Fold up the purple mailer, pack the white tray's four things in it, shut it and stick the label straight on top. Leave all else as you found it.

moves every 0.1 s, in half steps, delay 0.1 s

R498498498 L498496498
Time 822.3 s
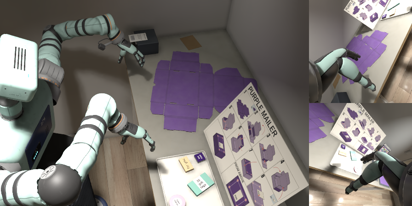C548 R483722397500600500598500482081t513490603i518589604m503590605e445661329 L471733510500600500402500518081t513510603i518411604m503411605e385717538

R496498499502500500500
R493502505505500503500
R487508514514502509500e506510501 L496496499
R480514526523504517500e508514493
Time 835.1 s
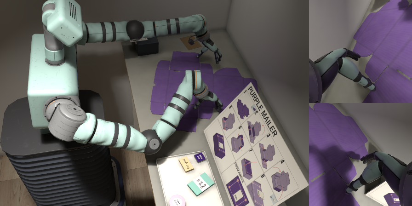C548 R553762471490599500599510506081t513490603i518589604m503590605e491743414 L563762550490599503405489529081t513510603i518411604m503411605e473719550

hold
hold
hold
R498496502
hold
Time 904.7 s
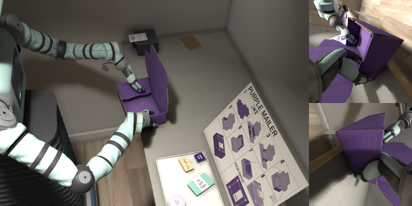C548 R499770457563577513479501598007t513529604i517549604m504549605e439729369 L479762505550584521460501592049t513491604i518428605m504430605e386744545

L502500500502500502500t500497500i500499500m500503500
L507508504504500513500t500491500i500498499m500508500e520492492
L513516507505498524500t500488500m500512500
L511518504506498530500t500489500i500499500m500503500
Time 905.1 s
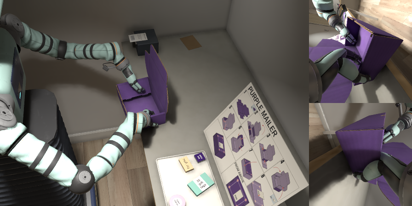C548 R499770457563577512479502598007t513530604i517549604m504549605e439729370 L480764505545586523460497592043t513486605i518427605m503434605e390742544

L505518503506498532500t500496499i500504500
L504518503502496531500t501495498i500507500m500499499
L504516503496496528500t501493498i500509500m500505499
L501512504495498517500t501492499i500507500
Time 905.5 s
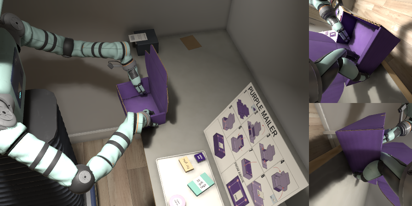C548 R499770457563577512479502598007t513529604i517549604m504549605e439729370 L481768506526593526460486590037t512483604i518430605m503435605e397738543

L499508504496498507500t501492499i500505500m500506500
L499506504t501490498i500505499m500505499
L499506504t501489498i500506499m500506499
Lt501488498i500506499
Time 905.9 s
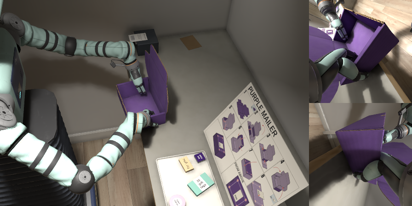C548 R499770457563577512479502598007t513530604i517549604m504549605e439729370 L480770507518595524460485590027t512479603i518438605m503440605e399737543

L499504504498500500500t502487497m501507498
L498504508489500496500t502487497i500506499m501508498
L498506510478500489500t502485496i500508499m501510498
L496504509472500486500t502485496i500509498
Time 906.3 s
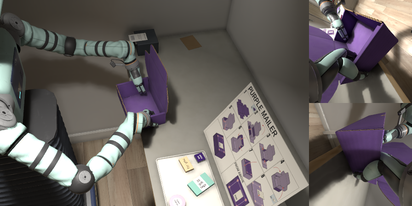C548 R499770457563577512479502598007t513530604i517549604m504549605e439729370 L480770508519596520460489591025t512477603i518439605m503440605e398737543

L496502509474500489500
L499502506495500497500t503485496i499510498m500511497
L502502500517500507500t503484495i499512497m500514496
L502502498528500512500
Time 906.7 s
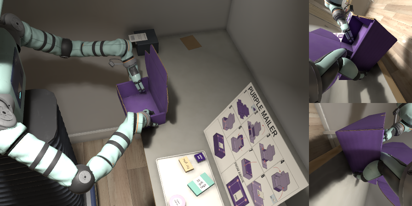C548 R499770457563577512479502598007t513530604i517549604m504549605e439729370 L480770508524597508460502592022t512474603i518440605m503440606e394739544

L502504500526500511500t503482494i500513497
L499504504506498501500t503480493
L498504510483498493500t503478492i500512497m501513496
L498504512474500489500t503478491e469526500
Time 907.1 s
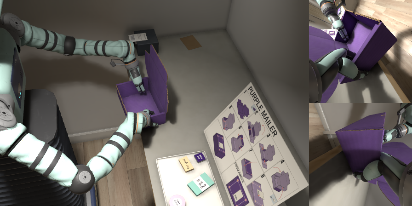C548 R499770457563577512479502598007t513530604i517549604m504549605e439729370 L480770508520596519460490591019t513475604i518443604m503443605e397737544

L498502510476500489500t503476490i499513496m500513495
L500502502496498497500
L501500496515498505500t503479491i499513495m500513495
L503498495515500505500t504479491i500511496m501511496
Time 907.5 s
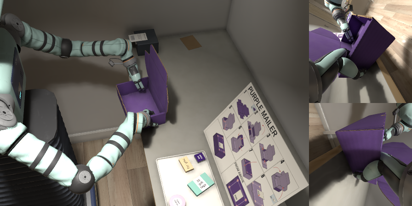C548 R499770458563577512479502598007t513529604i517549604m504549605e439729369 L480770510525597507460504591006t513467602i517449603m503448604e392741545

L503498495t504478490m501510496
Lt504476489i500510496m501511496
Lt504475488i500511496
L501500496502500500500
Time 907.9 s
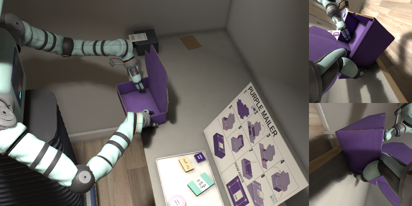C548 R499770458563577513479502598007t513529604i517549604m504549605e439729369 L480770510523596514460497591004t513467602i518451603m504450604e394739545

L502500492511500506500m500511495
L504500491519500508500
L501500494504500501500t504476488i499509496
L500500498483500493500
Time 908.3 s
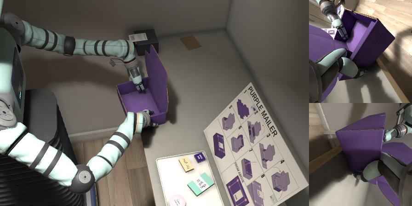C548 R499770457563577513479501598007t513529604i517549604m504549605e439729369 L480770509520596520460489591004t513468603i518452603m503451604e397737544

L500500500472500488500t503477489i499507497m501509496
L500500502474500489500i499506497
L500500498495500497500t504478490m501509496
L502500492517500505500t504479491
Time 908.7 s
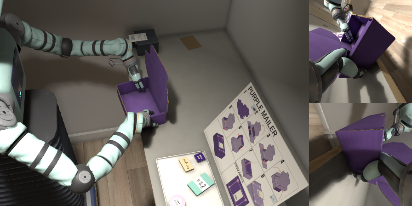C548 R499770458563577513479502598007t513529604i517549604m504549605e439729369 L480770510525597506460505591004t512467603i518451603m504450605e393740545

L504500489526500511500
L504500491524500511500
L501500496504500501500
L500500500485500493500
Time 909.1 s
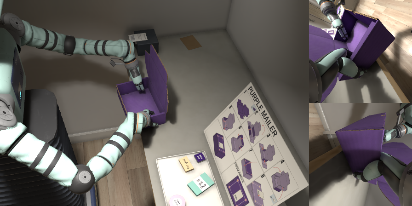C548 R499770457563577513479501598007t513529604i517549604m504549605e439729369 L480770509519596521460488591004t513469603i518452603m504451604e397737545

L500500500485500493500i499505498
Lt503479490
Lm500509495
Lt503480491
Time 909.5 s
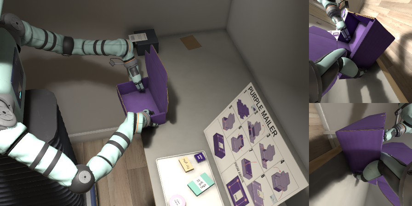C548 R499770457563577513479501598007t513529604i517549604m504549605e439729369 L480770509522597514460496592004t513468603i517451603m504451605e395738545

L501500496499500496500t503482492i500504499m500507496
L499500496503500484500t502486495i501502500m500506497
L497502495510500471500t502489496i501500500
L497502495513500464500t502491497i500499500
L497502495514500462500t502492497i500498500m500506497e452538486
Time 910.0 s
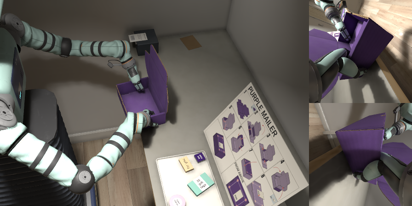C548 R499770457563577513479501598007t513529604i517549604m504549605e439729369 L480770509532593517460497592005t513468603i518451603m504450605e391741546

L501504496514502462500t501493498
L504506499513502466500t501494498m500505498
L504510499509500473500t501494498
L504516501507500483500m500503499
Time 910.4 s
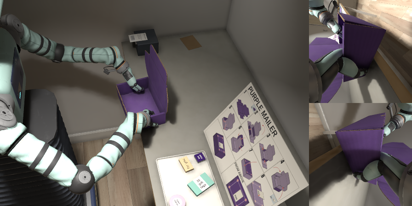C548 R498770457563577513479501598007t513529604i517549604m504549605e439729369 L480770509555580526460498592007t514470604i517449603m504451604e382747543

L505520503t499492497m499500500
L505524503
L505526503
L505528503502502492500t500492498
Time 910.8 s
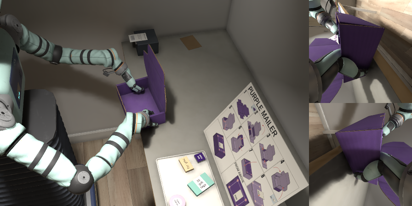C548 R498770457564576512479502598007t512530604i517549604m504549605e439730370 L480770509558577528459498591008t514471604i517449603m503451604e381748542

hold
hold
hold
R506508501 L507512505
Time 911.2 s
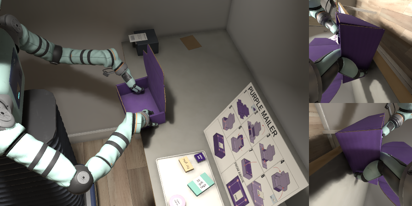C548 R498770457564576512479502598007t512530604i517549604m504549605e438730370 L480771509557577527459498591009t512471604i517449603m503451604e381748542

R506498501 L507498505
R506492501 L507490504
R504486501 L505486503
R495488503503504495500 L503486507502506492500t499493498
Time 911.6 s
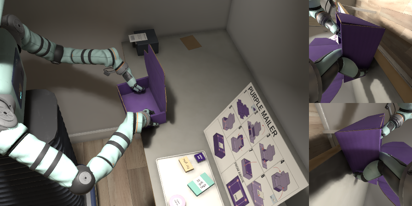C548 R499769458564576513479502598007t512530604i517549604m504549605e439729369 L482770510558576528459497591008t514470604i517449603m503451604e381748543

R489490506503508496500t501505499i500501500 L504488511499510494500t499496499i500497501
R486494509500510498500t500504499i500502500m500498499 L507494514499512496500t499500500i500496502m501501500
R487496512500512498500 L513496517501514496500i500496501
R490498510500514500500t500501499i500503500m500499499 L513498515500514498500t499497499i500499500m500502500
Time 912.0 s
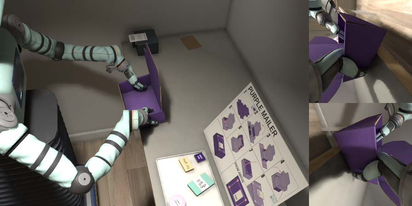C548 R497768459566574508486501599008t512530604i518551604m504550605e436733370 L484768513563574523467498594011t513471604i518445605m504450605e383745547

R492498509500512500500 L512498513500510500500i500501500
R495498505 L505498507500506500500
Rt500502500
hold
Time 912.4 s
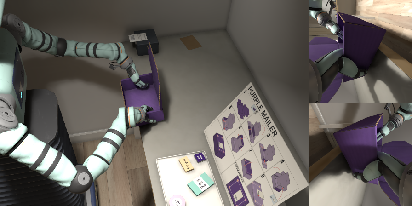C548 R497768460567574505492501600010t512529603i518553604m504550605e435735372 L486768514564575520472498596010t512470604i518446605m503450605e384743549

L498498498
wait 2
R498498498t500503499 Lt500497499
R497498495m500499500 L496496497
hold
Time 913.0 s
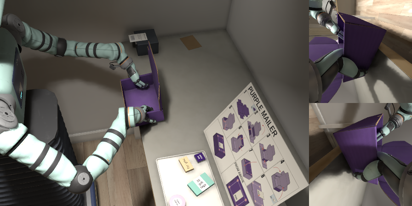C548 R497768460567574505491501600010t512529604i518553604m504550605e435735372 L486768514564575520472498596010t512471604i517446605m503451605e384743549

Rm500498500
Rt500501500
hold
B503497500
Rt500502499 B513490499
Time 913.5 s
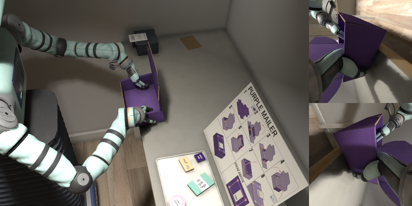C548 R497768460567574505492502600010t512529604i518553604m504550606e435735371 L486768514564574520472498596010t512470604i517446605m503450605e385743548

B526481499
R509504494 B536474498
B540471498
B538472498
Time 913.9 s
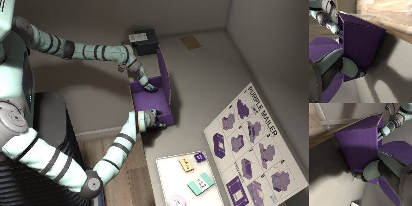C548 R513768451567574504492501600009t512530604i518553604m504550606e451735364 L502768506564575519473498596010t513471604i517446605m503451605e401743541

Rt499502500 Lt500497500m501503499 B531477499
Rm500498499 B519486499
hold
Li500501500
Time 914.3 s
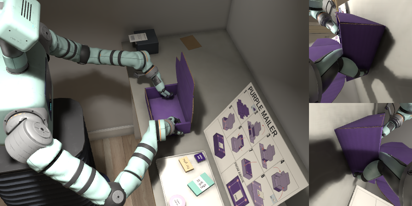C548 R524769446566575504492501600009t512529604i518553604m504550606e461735359 L514769500563575519473498596010t513471605i517446605m504451605e411743537

Ri500499500 Lt500496499
Lm500504499
L507502495
Rm500497499
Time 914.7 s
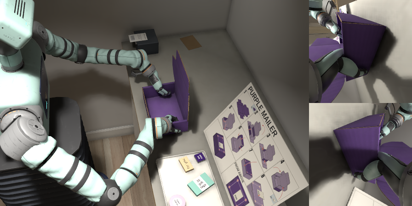C548 R523768447567574504492502600009t512530604i518552604m504550606e461735359 L512768501564574519473498596009t513470605i517447605m504451606e411743536

hold
hold
hold
hold
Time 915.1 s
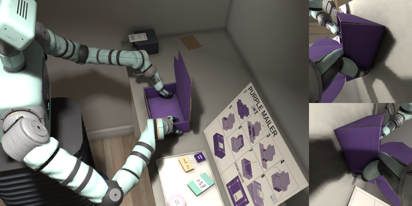C548 R523768447567574504492501600009t512529604i518552604m504550606e461735359 L512768501564575519473498596009t513470605i517447605m504451606e411743536

R498502500m500498499 L500502500t500498499m500502499
R500504498t500501500m500499500 L500504498t500499500m500501500
R500502498t500499500i500501500m500501500 L498502498t500501500i500499500m500499500
R498498500t500498500i500502500m500502500 Lt500502500i500498500m500498500
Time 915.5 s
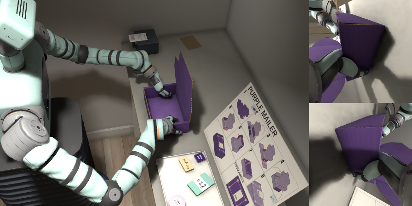C548 R523769447567575504492501600009t512529604i518552604m504550606e461735359 L512769501564575519473498596010t513471605i517447605m504451606e411743536

Rt500497500i500503500m500503500 Lt500502500i500497500m500497500
Rt500497500i500503500m500503500 Lt500503500i500497500m500497500
Rt500496500m500503500 Lt500506500i500495500m500494500
Ri500501500 Li500497501
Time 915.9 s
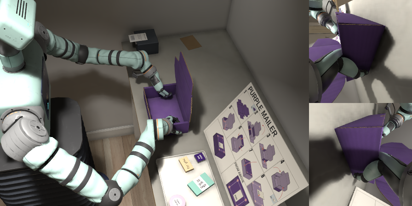C548 R523769447567575504492501600016t511526604i518555604m504554606e461735359 L512769501564575519473498596017t513475605i518443605m504447606e411743536

Ri500498500 Li500500501
R498496500t501497500i500500501m500503499 L498496500i500501500
R492476498t501492500i500506501m500509500 L492476498t500506500i500496500m500494500
R487448495t501487501i500513501m500514500 L486452497t500512500i500489500m500488500
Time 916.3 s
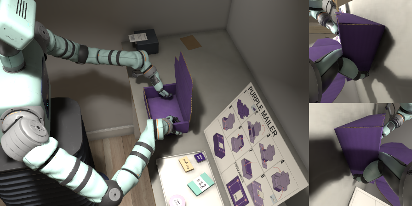C548 R523769447566575504492501600020t512523604i518555605m504556605e461735359 L512769501563575519473498596023t513478605i517442606m504443606e411743536

R473422493t501483500i500518500m500516500 L474426497t500515500i500485500m500485499
R459410490t500481500i500519500m500517500 L460410496t500512500
R456416494503506505500t500482500i500519500m500518500 L459414500495498503500
R461432503506516511500t500483499i500516499m500517500 L466426508486494508500e499474526
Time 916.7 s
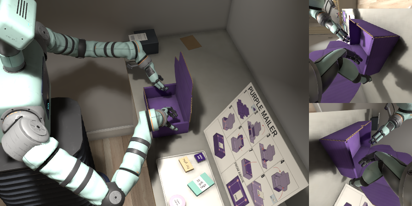C548 R516752445567574504493501600059t512504605i518576606m504575606e462731355 L506753500564575519473499596052t513493605i518428606m504428605e410739542

R473460513507524516500t500489498 L483452515479490514500e501482516
R482486519509528518500 L496480522474488517500
R486498522511530518500 L503492525472486517500
R486498522511530518500i500501500 L503494527472486517500
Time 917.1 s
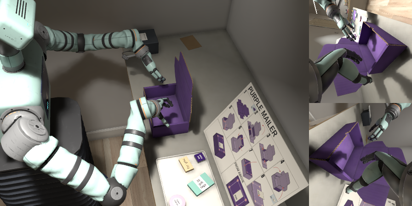C548 R510746448555583497515494599081t512490603i518588605m504589606e463732361 L503745504553585509463513592055t513495605i518427606m504427605e409734547

R486498522511530518500 L501494525470486517500
R486498522511530518500 L502494523470486517500
R486500522511530518500 L501494525472486517500
R488500520511530518500 L501496525472486519500
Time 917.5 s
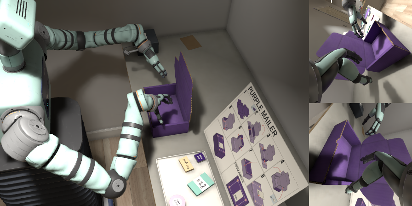C548 R508746453543590493535490593081t512490603i518588605m504589606e463735368 L503744509542591496453526584055t513495605i518427606m504427605e409733548

R488498520511530518500 L503496525472486517500
R486498520511530518500 L503494525472486517500
R486500520511530518500 L502494523472486517500
R486500518511530518500 L502494523472486517500
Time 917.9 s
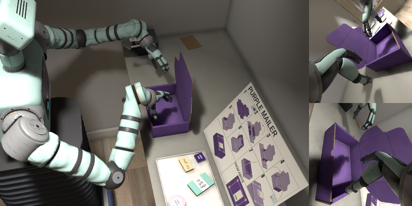C548 R505747458528596492557490581081t512490603i518588605m504589606e461738377 L504744514531593480440535572055t513495605i518427606m504427605e409731550

R486498518511530518500 L501496525472486517500
R486498518511530518500e503496529 L501496525472484517500
R486500518511530518500e517482516 L502496523472484517500
R490502519511530518500e523476508 L504496523472486517500
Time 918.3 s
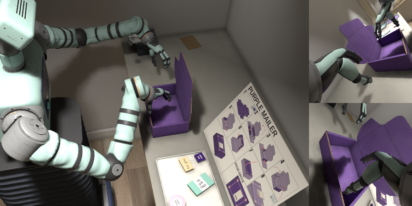C548 R501748463510599496578495563081t512490603i518588605m504589606e460738386 L504744520521589460426541554055t513495605i518427606m504427605e408730551

R511522516509526516500e522474504 L506498522472486519500
R536546515508518512500e514484503 L511498516472486519500
R540566512505508505500e502496502 L519498510474486517500
R533578506502502500500e496506501 L526500505474486517500
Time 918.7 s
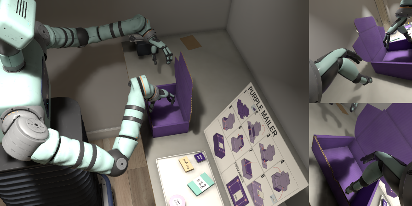C548 R505755467501600500586499551081t512490603i518588605m504589606e463735387 L506744524514582445417540539055t513495605i518427606m504427605e410730550

R520572502 L531500500472486517500
R506560499 L531500500472486517500
R498544498 L531498500472486517500
R496532497 L531500500472484517500
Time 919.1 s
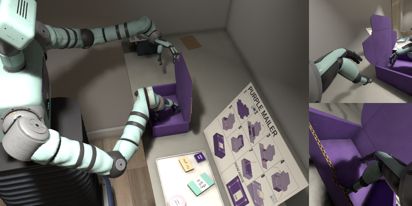C548 R509772468501600500586499551081t512490603i518588605m504589606e461737387 L514744524510569428408534519055t513495605i518427606m504427605e418729547

R496518497 L533500500472484517500
L535502501472486517500
L536504501472486517500
Rt501499500 L535504499474484517500
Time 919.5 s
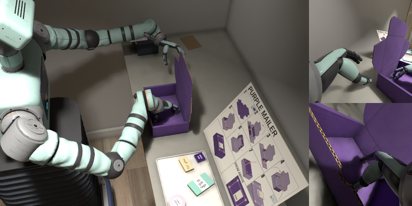C548 R509772468503600501586497551081t512490603i518588605m503590605e461738387 L521744524511553416403523503055t513495605i518427606m504427605e425727542

L535502501474484517500
Rm501499501 L535500501472486517500
L533502500472486517500
L531502496474484517500
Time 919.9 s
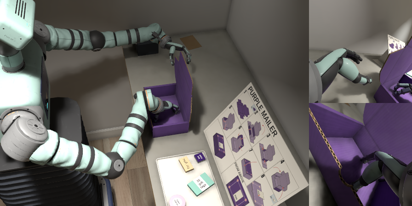C548 R509772468503600501586497551081t512489603i518588605m503590604e461738387 L529745524514536408401509488055t513495605i518427606m504427605e432724537

Rt502500500m501499502 L530506469479488514500
L525508444486492510500
Rt502501500 L515506454
hold
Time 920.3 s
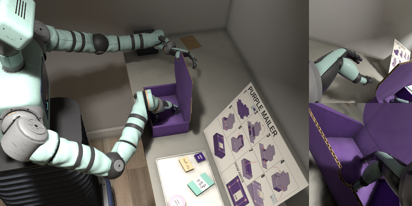C548 R509772468503600501586497551081t513489603i518588605m503590605e461738386 L534746517518526405402500482055t513495605i518427606m504427605e434725533

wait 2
Rt501501500 L500498500
Rt501502500
hold
Rt503503500 L502498500
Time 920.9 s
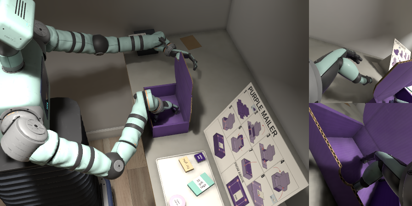C548 R509772467503600501586497551081t513489603i518588605m503590605e461738386 L534746516518526405402500481055t513495605i518427606m504427605e434726533

R500514498t503504501m501498502
Rt502504501
hold
hold
Rm500498501
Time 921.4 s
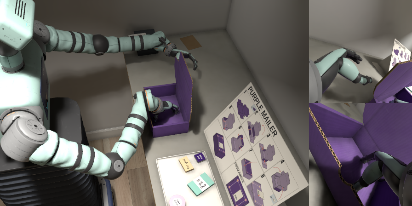C548 R509772467503600501586497551081t513490602i518588605m504590605e461738386 L534746516518526405402500481055t513495605i518427606m504427605e435726532

hold
Rm500497501
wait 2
L484500489
L466500477
Rt501504500 L457500480
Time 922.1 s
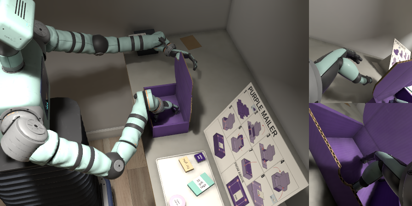C548 R509772468503600501586497551081t514490603i518588605m504590605e461738386 L532747515518527405402500481055t513495605i518427606m504427605e429730535

Rt500504500 L458500486
L461500482
L464498477
L469494472t501505500
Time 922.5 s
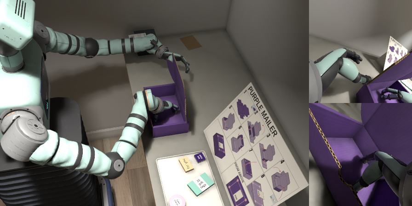C548 R509772468503600501586497551081t513491602i518588605m503590605e461738387 L523747511518527405402500481050t512490605i518427606m504427605e419736539

L476486467t502507500
L486478465t502509499
L495474462t503509499
L503472464
